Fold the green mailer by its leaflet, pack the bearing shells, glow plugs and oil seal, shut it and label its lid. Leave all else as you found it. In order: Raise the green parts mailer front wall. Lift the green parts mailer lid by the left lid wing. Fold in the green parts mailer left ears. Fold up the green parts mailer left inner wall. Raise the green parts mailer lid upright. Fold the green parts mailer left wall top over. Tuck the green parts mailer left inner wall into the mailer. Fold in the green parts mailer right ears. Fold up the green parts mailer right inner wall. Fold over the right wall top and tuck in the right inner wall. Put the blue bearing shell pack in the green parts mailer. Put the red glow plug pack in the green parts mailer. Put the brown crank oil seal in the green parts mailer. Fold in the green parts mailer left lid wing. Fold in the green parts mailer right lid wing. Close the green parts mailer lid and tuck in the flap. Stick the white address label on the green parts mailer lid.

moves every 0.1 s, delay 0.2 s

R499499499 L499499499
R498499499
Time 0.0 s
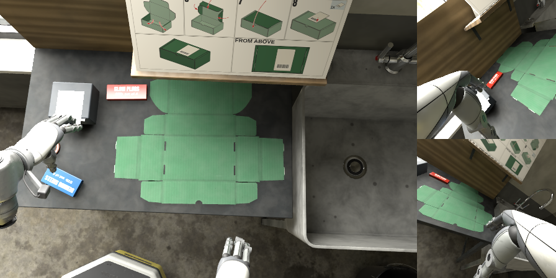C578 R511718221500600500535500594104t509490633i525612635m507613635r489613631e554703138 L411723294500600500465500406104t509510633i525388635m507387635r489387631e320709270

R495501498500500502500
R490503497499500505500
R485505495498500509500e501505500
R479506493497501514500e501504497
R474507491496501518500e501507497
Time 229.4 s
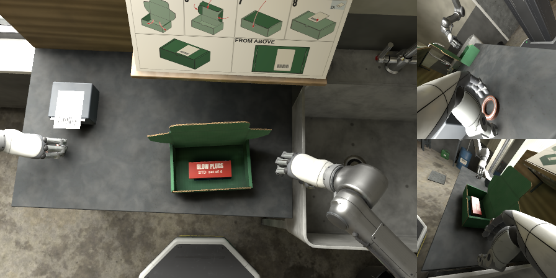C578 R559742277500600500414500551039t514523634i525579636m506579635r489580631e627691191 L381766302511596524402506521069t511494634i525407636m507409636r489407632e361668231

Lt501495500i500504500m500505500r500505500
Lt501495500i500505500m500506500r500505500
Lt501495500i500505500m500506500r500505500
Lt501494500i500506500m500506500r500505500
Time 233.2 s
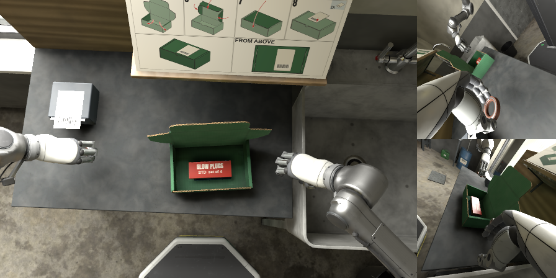C578 R559742277500600499414500551039t514523634i525579636m506579635r489580631e627691191 L415748295509596525401506513045t513484634i525422636m507425636r489429632e352652227

L552483490500498499500t500488498
L553487490500498500500t500488498
L554493489500497500500t500488498
L553497489500497499500t499489499m500504499
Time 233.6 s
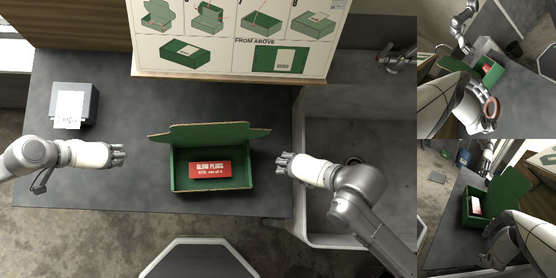C578 R559742277500600500414500551039t514523634i525579636m506579635r489580631e627691191 L437741290508596526401506508045t513484634i525421636m507425636r489429632e355647233

L553499489500497499500t499489499
L553500489500497500500t499489499
L554500489500497500500t499488499
L554500489500497500500t499488499
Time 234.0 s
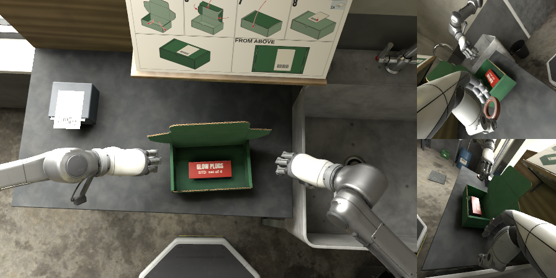C578 R559742277500600499414500551039t514523634i525579636m506579635r489580631e627691191 L460740286507596526400506503045t513484634i525422636m507425636r489429632e365642248

L553500489500497500500t499488499
L553500489500498500500t499488498
L553501489500497500500t499488498
L551503491501497500500t499488498
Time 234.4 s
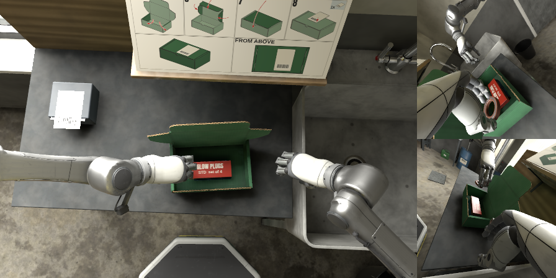C578 R559742277500600499414500551039t514523634i525579636m506579635r489580631e627691191 L483741282506596526400506499045t513484634i525422636m507425636r489429632e388635266

L539513501501498500500t499488499
L525524512t499488499
L511529514500499499500t499488499
L501527511t499488498
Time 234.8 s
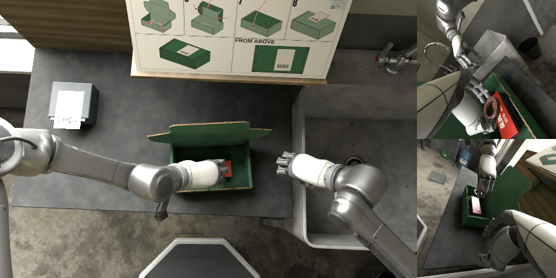C578 R560742276500600500414500551039t514523634i525579636m506579635r489580631e627691191 L502745281504596526400506495045t513484634i525422636m507425636r489429632e411636275

L498519505t499488498
L498510501t499488498
L500506499t498488499
L500505499t499491499i500506499m500503499
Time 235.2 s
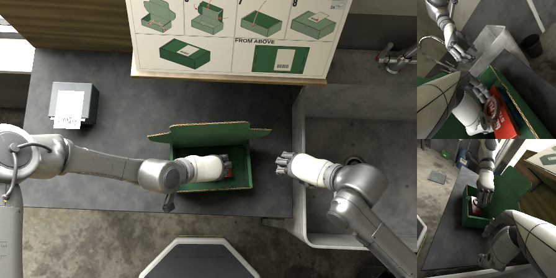C578 R559742277500600500414500551039t514523634i525579636m506579635r489580631e627691191 L504755285505596526400506494044t513484634i525422636m507425636r489429632e413648273

L499504499t500497500i500502500m500501500
Lt500499500i500499500m500499501
Lt500499500i500498500m500498501r500499500
Lt500500499i500498500r500498500
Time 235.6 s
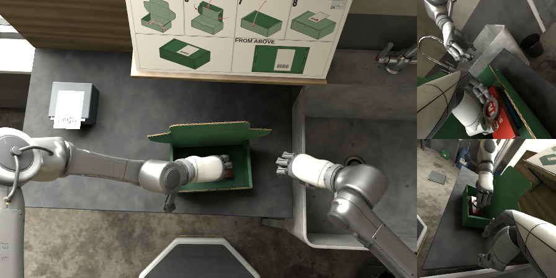C578 R559742276500600500414500551039t514523634i525579636m506579635r489580631e627691191 L504756285505596526400507494046t513486634i525422636m506426635r489429632e413651273

Li500498500m500497501
Lt500502500i500497500m501495501r500496500
Lt499505500i500492500m501489500r500492500
Lt499508501i500488500m500483500r500487500
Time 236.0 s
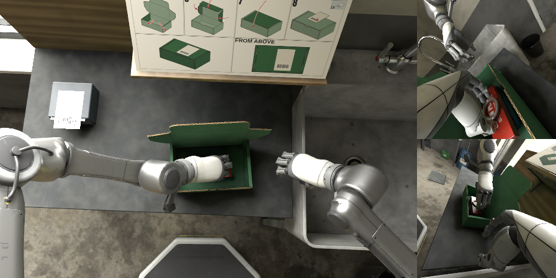C578 R559742277500600500414500551039t514523634i525579636m506579635r489580631e627691191 L504757285505596526400507494049t512487633i525420636m506424636r489427632e412652272

Lt499509501i500491500m500488500r500487500
Li500496500m500495500r500489500
Lt499505500
hold
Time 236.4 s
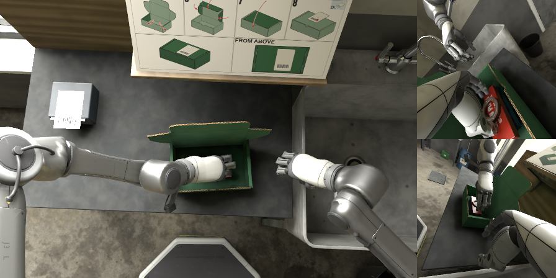C578 R560742276500600500414500551039t514523634i525579636m506579635r489580631e627691191 L504757285504596526400506494068t511493634i525409636m507408636r489413632e413651273

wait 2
Lt500501500
hold
Lt500500499
Lt500499500
Lt500499500
Lt500498500
hold
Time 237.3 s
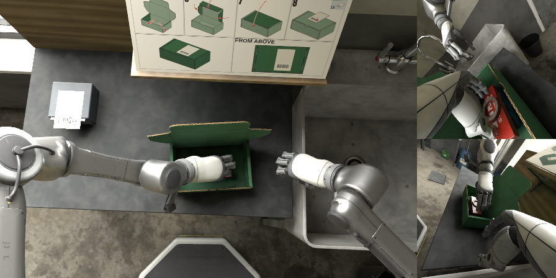C578 R559742277500600500414500551039t514523634i525579636m506579635r489580631e627691191 L504757285504596526400506494070t511495634i525409636m507409636r489409632e413651273

Lt500497500
hold
hold
Lt501496500
hold
hold
hold
Lt501496501
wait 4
L499487496
L498473492
L495463485t500500499e496465505
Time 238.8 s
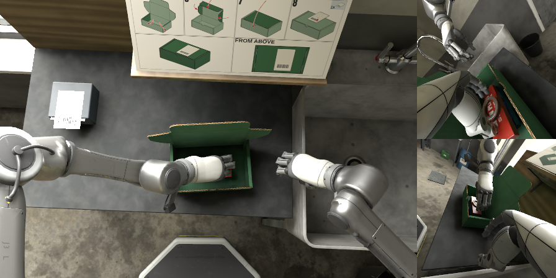C578 R559742276500600500414500551039t514523634i525579636m506579635r489580631e627691191 L504757285504596526400506494068t511493634i525409636m507409636r489409632e413651273

L489461478e495459504
L476468479497494499500
L465479484494488499500t500498501i500501500m500502500r500501500
L460488492493485499500t501494501i500504500m500505500r500505500
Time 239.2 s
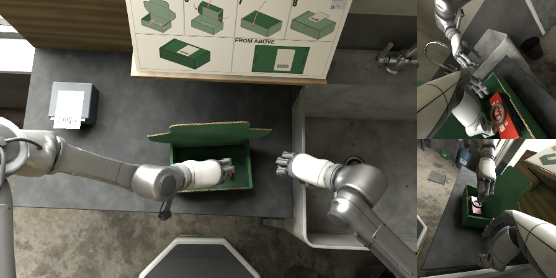C578 R560742277500600499414500551039t514523634i525579636m506579635r489580631e628691191 L502743279505596527400507494065t512490634i525409636m507409636r489409632e412636275

L460491499493484500500m500505500
L462493501492483500500i500505500m500505500r500505500e469489488
L463494502492483499500t500501500i500501500m500501500e470489486
L462494502492483499500t500496499i500503499m500502499e470489484
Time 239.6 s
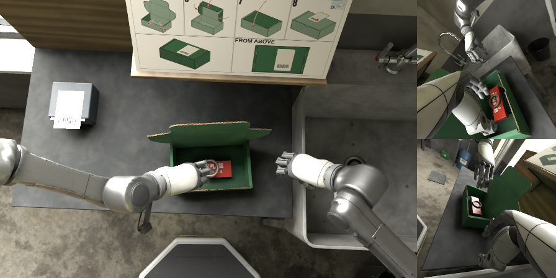C578 R559742277500600500414500551039t514523634i525579636m506579635r489580631e628691191 L486737275502598518404506474057t513486634i525412636m507413636r489413632e398630270

L462493501492483499500t500500499i500502500
L464493501493484499500t500499500i500501500
L468495501494486500500t500500501
L481497501496491500500t500499500
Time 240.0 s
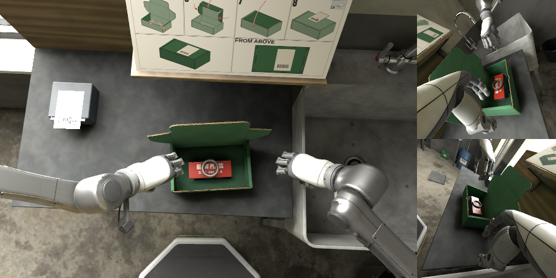C578 R559742277500600500414500551039t514523634i525579636m506579635r489580631e628691191 L470734276500600506414503450051t513483634i525415635m507416635r489415632e384625263

hold
hold
hold
hold
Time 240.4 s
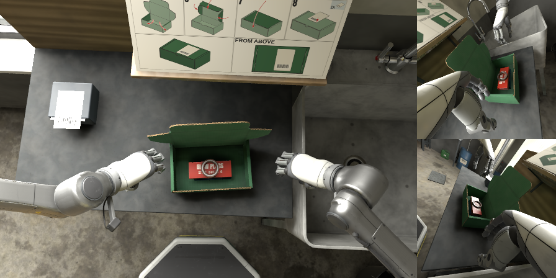C578 R559742276500600500414500551039t514523634i525579636m506579635r489580631e628691191 L462733277500600500422500438051t513483634i525415635m507416635r489415632e377623259

hold
L498499499
hold
L499500499
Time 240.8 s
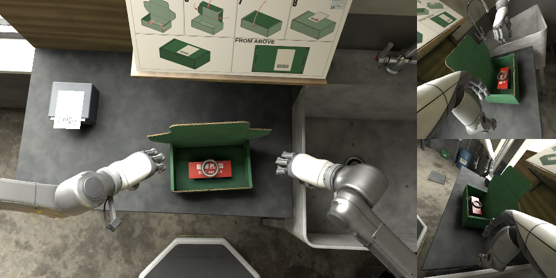C578 R559742277500600500414500551039t514523634i525579636m506579635r489580631e628691191 L462733277500600500421500438051t513483634i525415635m507416635r489415632e378623259

hold
hold
hold
B496502500
B486507500
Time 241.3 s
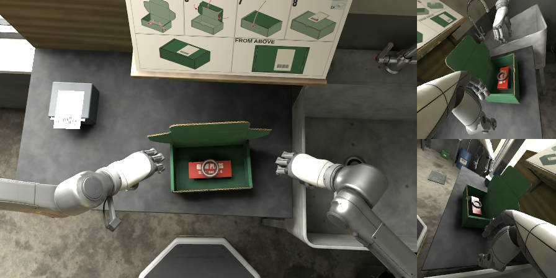C578 R559742277500600500414500551039t514523634i525579636m506579635r489580631e628691191 L461733277500600500421500438051t513483634i525415635m507416635r489415632e377623259

B472514500
B461520500
B454523500
B453523500
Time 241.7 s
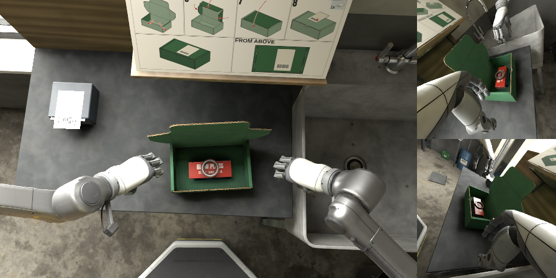C578 R557743272500600499414500551039t514523634i525579636m506579635r489580631e625691185 L459733272500600500421499438051t513483634i525415635m507416635r489415632e374623253

L500500501 B457521500
B468516500
B482509500
hold
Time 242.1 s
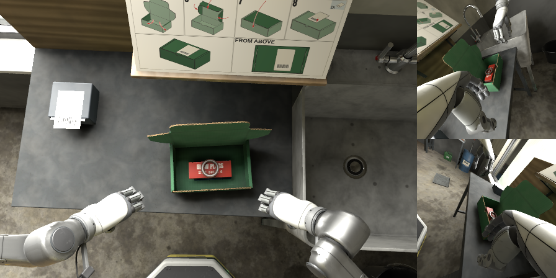C578 R546741250500600500414500551039t514523634i525579636m506579635r489580631e615691166 L448732251500600501421501438051t513483634i525415635m507416635r489415632e364623234

hold
hold
hold
hold
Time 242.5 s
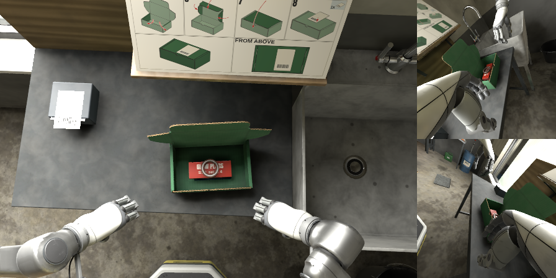C578 R544742248500600499414500551039t514523634i525579636m506579635r489580631e612691162 L446733248500600500421500438051t513483634i525415635m507416635r489415632e362623229

hold
hold
hold
hold
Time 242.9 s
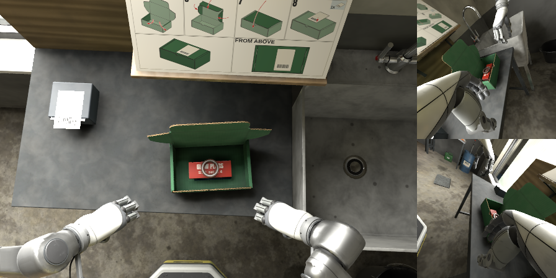C578 R544742247500600500414500551039t514523634i525579636m506579635r489580631e612691162 L446733247500600500421500438051t513483634i525415635m507416635r489415632e362623229

hold
hold
hold
R500498499e501504503 Le500500500
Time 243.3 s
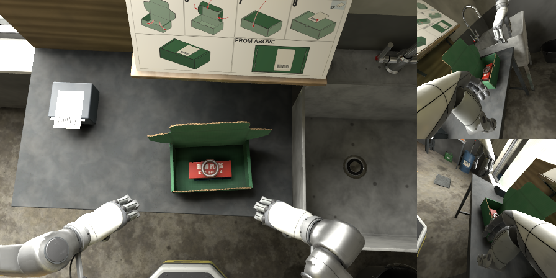C578 R544742247500600499414500551039t514523634i525579636m506579635r489580631e612691162 L446733247500600500421500438051t513483634i525415635m507416635r489415632e362623229

Re502506504 Le500500499
Re503507505 L500498499e500500499
Re503507505 Le500499498
Re504509505 Le500500498
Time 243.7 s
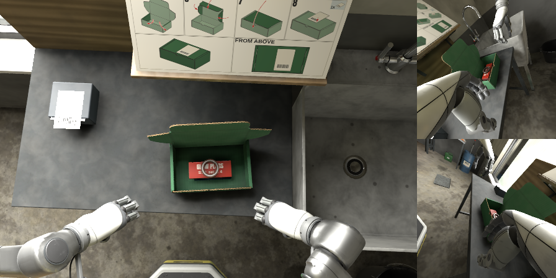C578 R544742247500600500414500551039t514523634i525579636m506579635r489580631e613692162 L446733247500600500421500438051t513483634i525415635m507416635r489415632e362623229

Re504511506 Le501500497
Re504512507 L499499499e501500497
Re505511507 Le501500496
Re505511507 Le501500496
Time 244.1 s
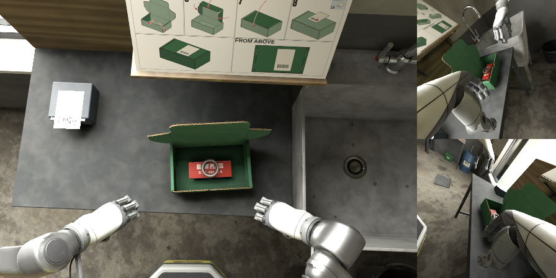C578 R544742247500600500414500551039t514523634i525579636m506579635r489580631e615696163 L446733247500600500421500438051t513483634i525415635m507416635r489415632e362623228

Re504512507 Le501500495
Re504511508 Le502500495
Re504511508 Le502500495
R499499499e504511507 Le502500494
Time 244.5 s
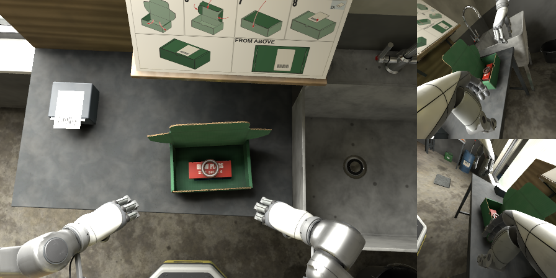C578 R544742247500600500414500551039t514523634i525579636m506579635r489580631e617701165 L446733247500600500421500438051t513483634i525415635m507416635r489415632e361623226

Re504511507 Le502501494
Re503510507 Le502501493
Re503510507 L500500499e503501494
R500500499e502508506 Le503501495
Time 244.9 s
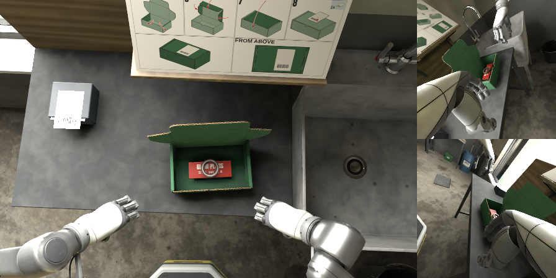C578 R544742247500600500414500551039t514523634i525579636m506579635r489580631e619705168 L446732247500600500421500438051t513483634i525415635m507416635r489415632e362623223

Re502506505 Le502500496
Re501505504 Le502500497
L499500499
hold
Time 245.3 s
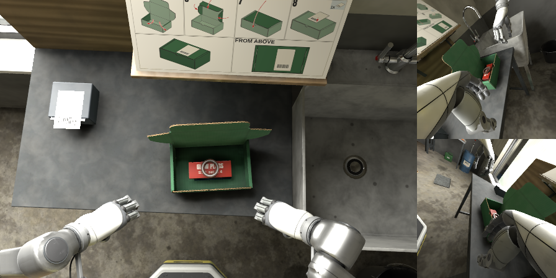C578 R544742247500600500414500551039t514523634i525579636m506579635r489580631e620708169 L446733247500600500421500438051t513483634i525415635m507416635r489415632e362624220

hold
hold
hold
R499492511502506501500t500501501i500499500m500499501r500499500 L500500510498495495500
R499484525503513502500t500503500i500497499m500499500r500498500 L501500521496490490500
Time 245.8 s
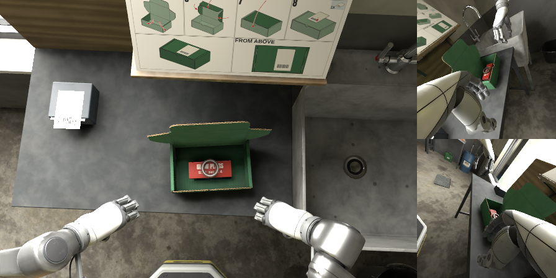C578 R544742247500600500414500551039t514523634i525579636m506579635r489580631e621709170 L446733247500600500421500438051t513483634i525415635m507416635r489415632e362624219

R498480533504517502500t500501500i500499500r500499500 L500500526495488487500
R499479535505519502500r500499500 L499500526495488487500
R499477535505519503500 L499500525495488487500
R500476535505519503500 L500499524495488487500
